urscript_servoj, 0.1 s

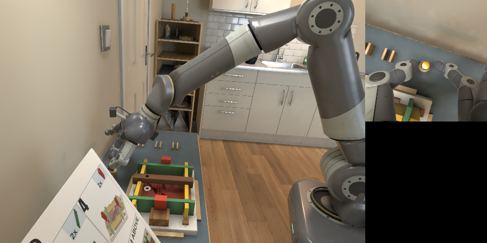R joints -1 21 1 107 31 29 18, 707 95 78, 50 28 -82, 56 -83 6, 30, tips 0 -28 175, 30 122 160, 0 26 178, -30 124 157. Torso joints 562. Base. Camera 327 604 488, 28 -87 -40, -94 -34 8
servoj([-0.0218, 0.3613, 0.0150, 1.8739, 0.5354, 0.4976, 0.3212])
rq_move(205)
set_thumb([0.000, -0.028, 0.175])
set_index([0.030, 0.122, 0.160])
set_middle([0.000, 0.026, 0.178])
set_ring([-0.030, 0.124, 0.157])
set_torso([0.562])
set_base([0.000, 0.000, 0.0000])

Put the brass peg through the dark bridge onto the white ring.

servoj([-0.0189, 0.3633, 0.0190, 1.8776, 0.5431, 0.4911, 0.3161])
rq_move(206)
set_thumb([0.000, -0.027, 0.175])
set_index([0.030, 0.125, 0.156])
set_middle([0.000, 0.025, 0.178])
set_base([0.000, 0.000, 0.0001])
